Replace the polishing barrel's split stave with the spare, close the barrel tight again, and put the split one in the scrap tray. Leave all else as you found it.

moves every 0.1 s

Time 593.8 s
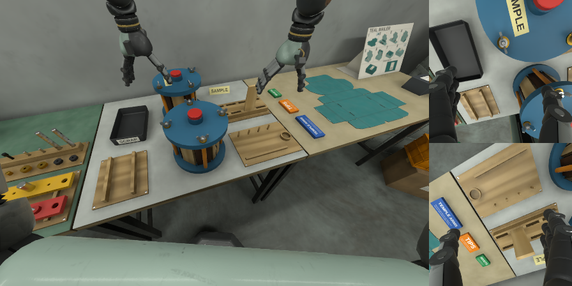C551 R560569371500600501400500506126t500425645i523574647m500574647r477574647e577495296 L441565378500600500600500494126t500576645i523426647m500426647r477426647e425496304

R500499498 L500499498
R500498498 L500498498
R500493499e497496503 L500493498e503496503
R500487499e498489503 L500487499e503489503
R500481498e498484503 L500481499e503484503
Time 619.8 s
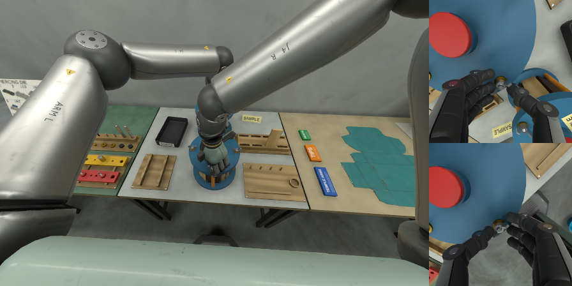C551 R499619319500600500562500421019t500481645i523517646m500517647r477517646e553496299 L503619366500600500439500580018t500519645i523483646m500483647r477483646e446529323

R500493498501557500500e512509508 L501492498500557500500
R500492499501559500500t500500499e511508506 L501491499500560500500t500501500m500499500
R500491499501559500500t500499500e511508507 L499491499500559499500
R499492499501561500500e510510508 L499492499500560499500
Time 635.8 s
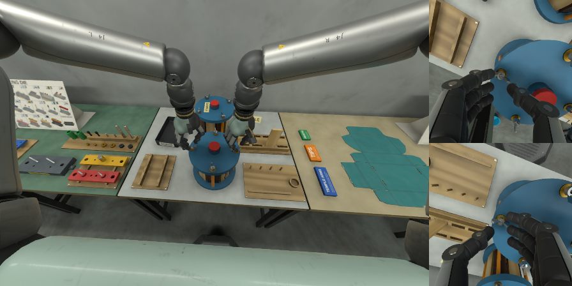C551 R524613341500600500402500478019t500481645i523517646m500518646r477517646e582509304 L477613343500600500597500524019t500519645i523482646m500482647r477483646e416510311

R500502500500556500500 L499502501501556500500
R500502500500556500500e503513506 L500502501501556500500
R500502501501555500500 L501502500500556500500e506497500
R500502501501555500500 L500502500500555500500
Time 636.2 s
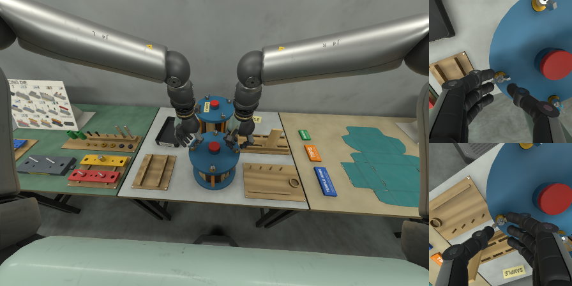C551 R524614341500600500418500557019t500481645i523517646m500518646r477517646e584514307 L477614344500600500583500444019t500519645i523482646m500482647r477483646e418507310

R500502500501553500500 L499503500500552500500e504500501
R500505499500533500500 L499505500500532500500
R500509499500511500500 L500509499500511500500
R500511499 L500511499500502500500
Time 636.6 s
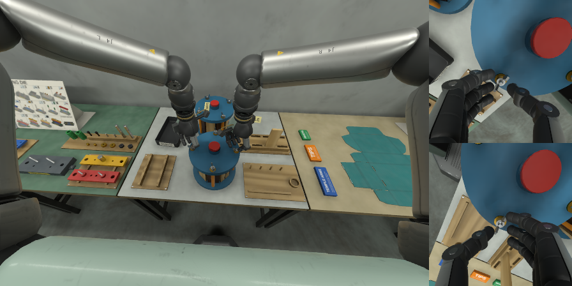C551 R524617342500600500447500585019t500481645i523517646m500518646r477517646e585519308 L476617344500600500555500416019t500519645i523482646m500482647r477483646e420507311

R500511499500496500500 L500511499500496500500
R500507499500476500500e496499501 L500507499500476500500
R500503498500455500500e494491498 L500502499500455500500
R500500498500445500500 L500500498501445500500
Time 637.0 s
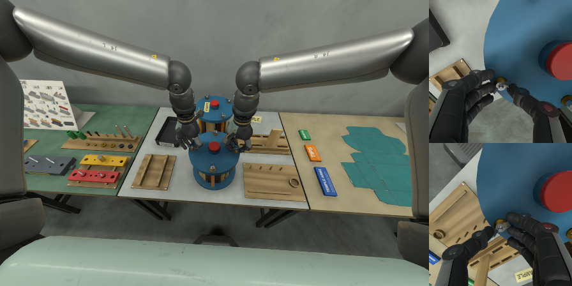C551 R524620341500600500415500553020t500481645i523517646m500518646r477517646e584519309 L476620344500600500586500449020t500519645i523482646m500482647r477483646e419511313

R500499499500444500500e493489497 L499499498501444500500
R500499500499444500500 L500500499500444500500m500501500
R500499499499443500500m500499500e492488497 L500500500500444500500e497510504
R500499499500442501500 L500499499500443500500t500499500
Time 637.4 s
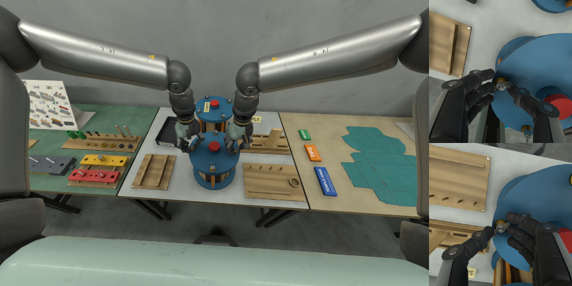C551 R524620342500600500402500483020t500481645i523517646m500518646r477517646e581514307 L476620344500600500598500519020t500520645i523482646m500482647r477483646e416516314

R501499499500443500500e492487496 L500499498500443500500
R501499499499444500500 L500500499500443500500e499508503
R500499498499443500500 L500499499500443501500
R500499498500443500500m500498500e496497499 L500499499500444501500e500508503
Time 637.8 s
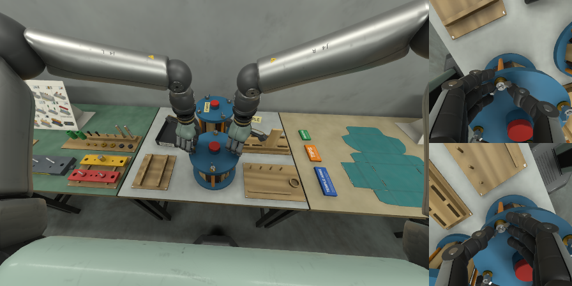C551 R524620341500600500458500409020t500481645i523517646m500518647r477517646e578508305 L477620344500600500541500591019t500520645i523482646m500482647r477483646e414520315

R501499498500443500500 L500499499500443500500
R501499499499443500500e500502501 L500499499500443500500
R501499499499443500500 L500499498500443500500t500499500e500505502
R501500499500443500500e501504502 L500499499500443500500e502501501
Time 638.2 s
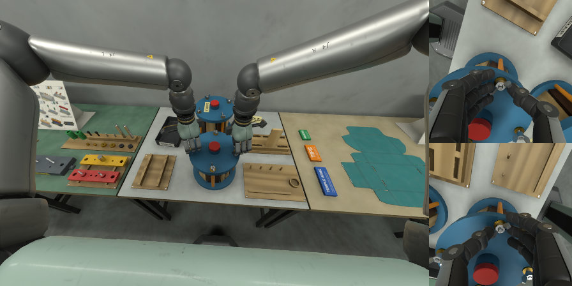C551 R524620341500600500529500404019t500481645i523517646m500518647r477517646e578507305 L477620344500600500470500595019t500519645i523482646m500482647r477483646e413523316

R501499499500450500500 L500499498500451500500e503494499
R501497499500491500500 L500498498500491500500t500499500
R500495499501534500500 L500495498500534500500e506487497
R500493498501556500500m500499499 L500493498500556500500e505489497
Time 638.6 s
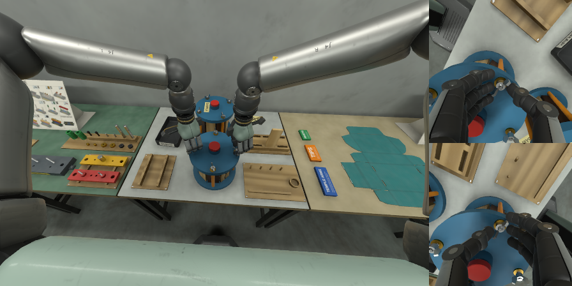C551 R525619341500600500545500410019t500481645i523517646m500517647r477517646e579509305 L477619344500600500455500589019t500519645i523482646m500482647r477483646e414520315

R500492498500559500500m500500499 L501491499500560500500e504490497
R499492499500560500500m500501500 L500491499500560500500t500501500e504490497
R499492499501560500500 L500492499500559500500e505487496
R500494499501559500500 L500494499500559500500e506487496
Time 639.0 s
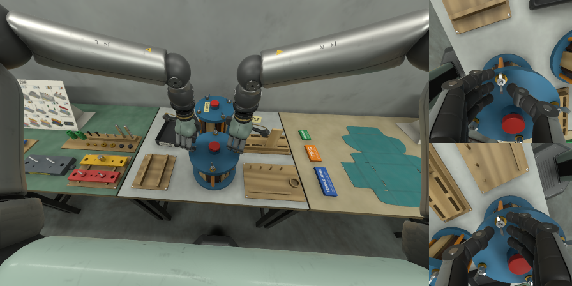C551 R524616341500600500458500409019t500481645i523517646m500517646r477517646e583513306 L476616344500600500541500591019t500519645i523482646m500482647r477483646e415514313

R500495499501559500500e502507503 L500496499500559500500e507488496
R500498499500559500500e500507503 L501497500500559499500e507489496
R499499500500559500500 L500498500500559499500
R500499500501559500500 L500499499500559500500
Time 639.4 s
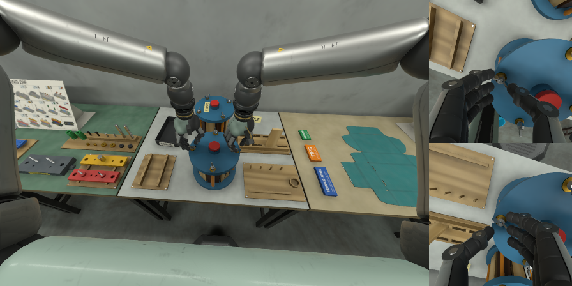C551 R524615342500600500401500485019t500481645i523517646m500517647r477517646e584516307 L476615344500600500599500516019t500520645i523482646m500483647r477483646e418509311

R500500499501560500500e500504502 L500499499501560500500
R501501499500560500500e498500501 L500501499500560500500
R500502498500560500500 L500502499500560500500e502503503
R500506499501559500500 L500507499500559500500
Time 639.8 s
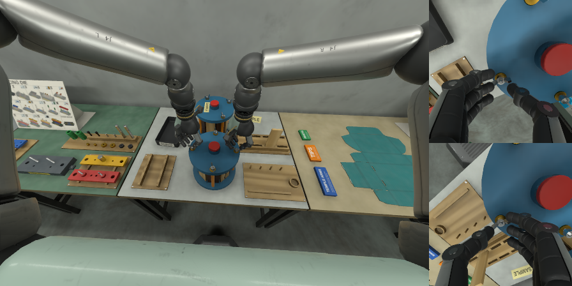C551 R524616342500600500425500567019t500481645i523517646m500517647r477517646e585519308 L476616345500600500575500434019t500520645i523482646m500483647r477483646e420506310

R500510500501552500500 L500511500500552499500
R500510499500511500500 L500510500500512500500
R500507498500467500500 L500506499500467500500
R500503498500445500500 L500503498500445500500
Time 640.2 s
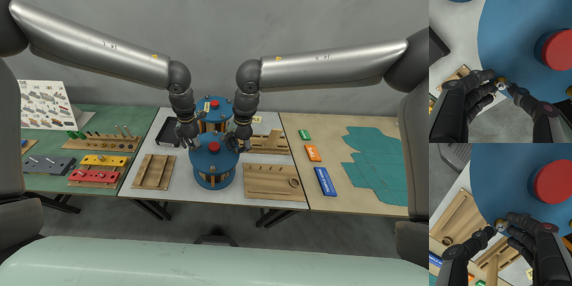C551 R524620342500600500424500564019t500481645i523517646m500517647r477517646e586523310 L476620344500600500577500436020t500520645i523482646m500482647r477483646e420509312

R500501499500440500500 L500500498501440500500t500499500
R500500499499440500500e493489498 L500500499500440500500
R500499499499439500500 L500500499500439500500
R500499499500440500500e493487496 L500499499500440501500e497511504
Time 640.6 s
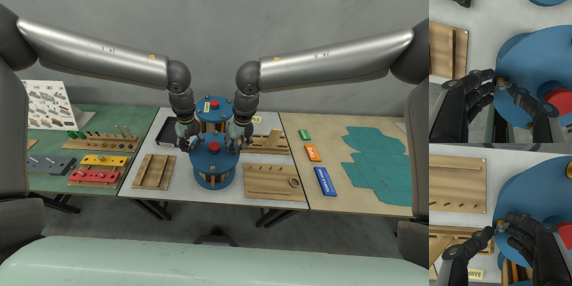C551 R524620342500600500402500481020t500481645i523517646m500518647r477517646e584519309 L476620344500600500598500519020t500520645i523482646m500482647r477483646e416515314

R500499499500440500500 L500499498500440501500
R501499498499441500500 L500499498500440500500t500499499
R501499498499440500500m500499500e492487496 L500500499500440500500t500498499e498507503
R500499499500440500500 L500500499500440500500
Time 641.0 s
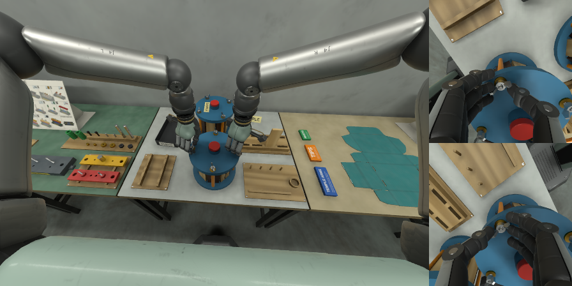C551 R524620341500600500453500412020t500481645i523517646m500518647r477517646e581513306 L477620344500600500547500588019t500519645i523482646m500482647r477483646e414519315

R501499498500441500500 L500499498500441501500e499507503
R501499498499441500500 L500499498500441501500
R501499499499441500500m500499499e489487495 L500499499500441500500
R501500499499441500500 L500500499500441500500e500506502
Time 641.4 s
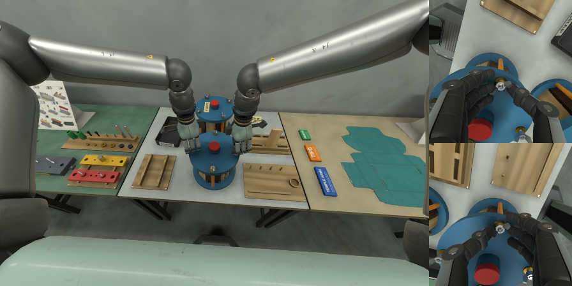C551 R524619341500600500538500408019t500481645i523517646m500518647r477517646e577507304 L477620344500600500461500592019t500519645i523482646m500482647r477483646e413523316

R501499499500448500500 L500499499500448500500e504496500
R501497499500490500500e506507503 L501497498500490500500e507486497
R501495499500534501500m500499500 L500495498500533500500
R501493499501555501500 L501493499500555500500
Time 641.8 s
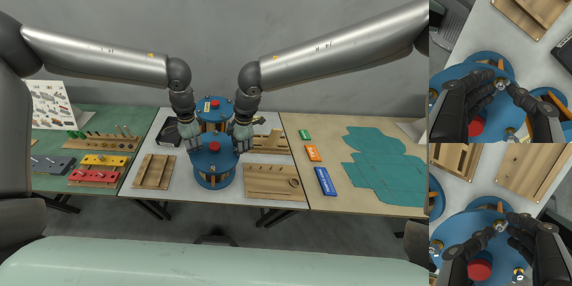C551 R525619341500600500544500410019t500481645i523517646m500517646r477517646e579508305 L477619344500600500455500590018t500519645i523482646m500482647r477483646e415519315

R500492499501558500500m500500501 L501491499500559500500
R499492498500560499500e505509504 L499491498500560500500t500501500
R498492499500559499500e503508504 L499493498500559499500
R498494499501560500500e504510504 L500494499500560499500
